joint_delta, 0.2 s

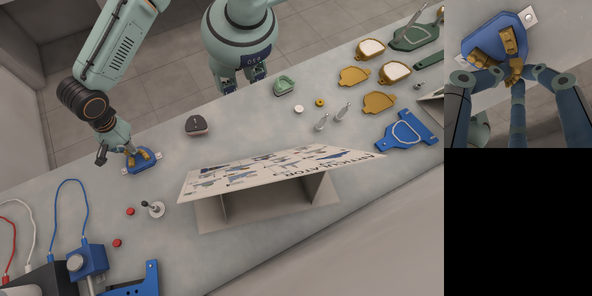R joints 63 51 62 6 61 86, 275 -589 63, -3 -6 -100, -87 -49 5, 11, tips 0 -17 147, 11 6 147, -9 5 147. Torso joints 259. Base. Camera 678 -425 706, -38 14 -91, 43 90 -5

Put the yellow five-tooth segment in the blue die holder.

R500504502500494500489t500514494i496492497m505489495 B500500500
